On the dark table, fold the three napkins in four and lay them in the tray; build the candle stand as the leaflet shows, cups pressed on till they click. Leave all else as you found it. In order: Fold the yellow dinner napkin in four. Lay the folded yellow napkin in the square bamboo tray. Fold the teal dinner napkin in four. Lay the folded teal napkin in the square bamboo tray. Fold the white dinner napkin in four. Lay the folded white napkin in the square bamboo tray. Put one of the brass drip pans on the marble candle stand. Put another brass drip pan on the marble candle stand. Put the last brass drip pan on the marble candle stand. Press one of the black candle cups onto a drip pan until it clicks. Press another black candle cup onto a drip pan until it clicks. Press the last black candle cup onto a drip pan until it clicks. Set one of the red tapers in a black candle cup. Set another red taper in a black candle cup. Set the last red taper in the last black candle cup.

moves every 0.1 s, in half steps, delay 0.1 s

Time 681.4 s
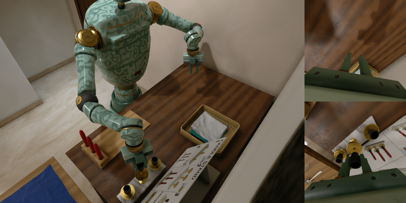C546 R485689336508598480593500537028e426650394 L559684485514598487595482474024e570650559

R500498500
R500498500
hold
R499502501
R499504501
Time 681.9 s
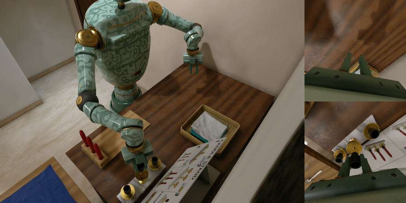C546 R485689336508597479593500537028e427650394 L559684485514598487595483474024e569650559

R500510500
R500516500
R499518501
R499516501
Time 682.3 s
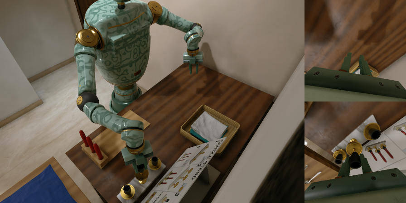C546 R485692336508598479593500537028e427651394 L559684485514598487595483474024e569650559

R499512501
R499506501
hold
hold
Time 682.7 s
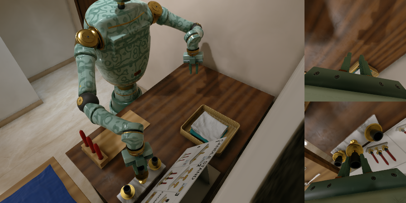C546 R485695336508598479593500537028e426652395 L559684485514598487595483474024e569650559

R500500500
R500502500
R500506500
R499510501
R499510501
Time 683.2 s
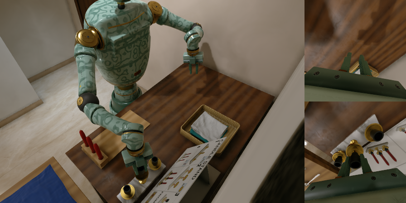C546 R485695336508598479593500537028e426652395 L559684485514598487595483474024e569650559

R499510501
R500512503
R500512503
R499508501
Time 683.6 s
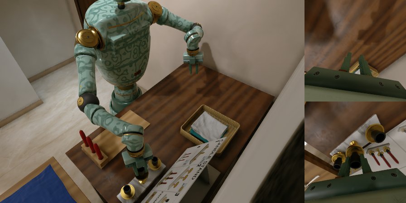C546 R485698336508597479593500537029e426653395 L559684485514598487595483474024e569650559

R499504501
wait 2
R499502501
R499504501
R499508501
R499514501
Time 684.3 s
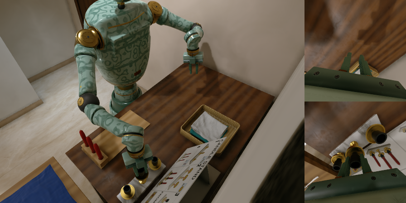C546 R485699336508597479593500537028e426653396 L559684485514598487595483474024e569650559

R499518501
R499522501
R499524501
R499526501
hold
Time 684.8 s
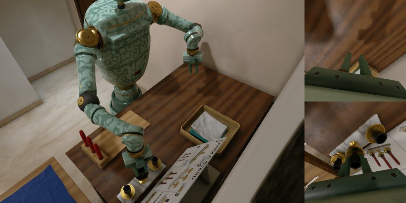C546 R485699336509597478593500537028e426653396 L559684485514598486595482474024e569650559

hold
R499534501
R499540501
hold
R499538501504500502500
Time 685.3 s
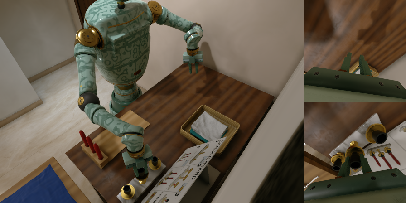C546 R485699336509597477593500537029e427654396 L559684485515598486595482474024e569650559

R500504494500500500500
hold
hold
hold
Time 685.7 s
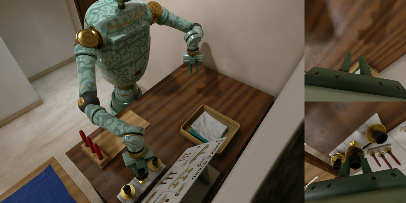C546 R485700336508597478593500537029e426654396 L559684485514598487595483474024e570651559

hold
R500504497503500500509
R499504499506502500500
hold
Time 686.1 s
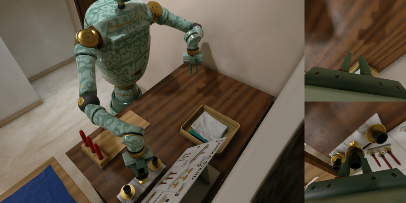C546 R485700336508597479593500537029e426654396 L559684485514598487595482474024e570650559

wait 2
R497500497
R497498497
hold
R497494497
R497492497
R499490499
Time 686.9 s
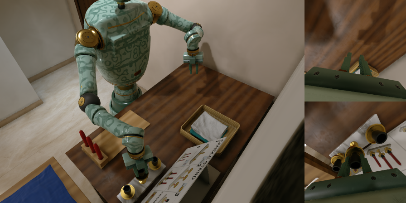C546 R485700336508598480593500537029e427653396 L559684485514598487595483474024e570650559

R499488499
R499488499
hold
R499490499
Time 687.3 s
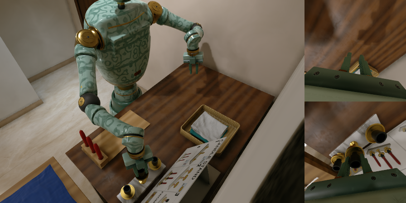C546 R485699335508598480593500537030e427653395 L559684485514598487595483474024e570650559

L499500501
hold
hold
R497492500499500499506
R497490500
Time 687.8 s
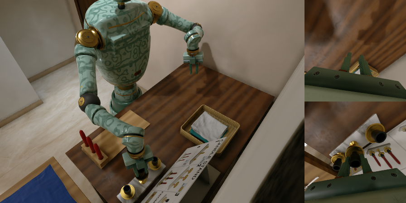C546 R485699335508598480593500536029e427653395 L559684485514598487595483474024e569650559

hold
R499488501
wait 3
R497494500500500500490
R497500500500500500513
